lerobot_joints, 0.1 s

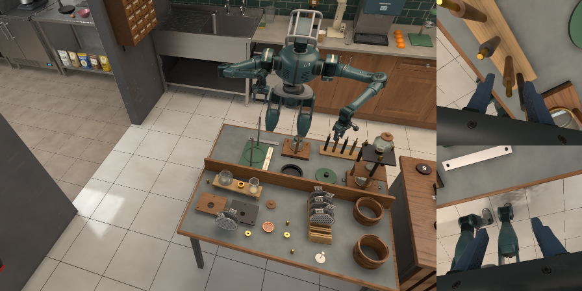R joints 85 59 -72 136 98 -101 78, 310 -205 256, 1 0 -100, -1 -100 0, 65. L joints 109 64 -124 105 -86 72 -97, 436 341 153, 0 0 -100, 71 -71 0, 44. Torso joints 398. Base. Camera 1881 36 1480, -65 -24 -73, -29 95 -5
{"right_j1.pos": 84.7, "right_j2.pos": 59.4, "right_j3.pos": -71.9, "right_j4.pos": 136.2, "right_j5.pos": 97.6, "right_j6.pos": -101.4, "right_j7.pos": 77.6, "right_grip.pos": 59, "left_j1.pos": 109.0, "left_j2.pos": 63.9, "left_j3.pos": -123.6, "left_j4.pos": 104.8, "left_j5.pos": -86.1, "left_j6.pos": 72.0, "left_j7.pos": -97.1, "left_grip.pos": 40, "t1.pos": 397.8, "forward.pos": 0.0, "left.pos": 0.0, "turn_left.pos": 0.0}

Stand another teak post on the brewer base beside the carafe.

{"right_j1.pos": 84.7, "right_j2.pos": 59.4, "right_j3.pos": -71.9, "right_j4.pos": 136.2, "right_j5.pos": 97.6, "right_j6.pos": -101.4, "right_j7.pos": 77.6, "right_grip.pos": 59, "left_j1.pos": 105.4, "left_j2.pos": 63.2, "left_j3.pos": -124.2, "left_j4.pos": 103.8, "left_j5.pos": -88.1, "left_j6.pos": 68.4, "left_j7.pos": -96.7, "left_grip.pos": 40, "t1.pos": 397.8, "forward.pos": 0.2, "left.pos": 0.1, "turn_left.pos": 0.0}
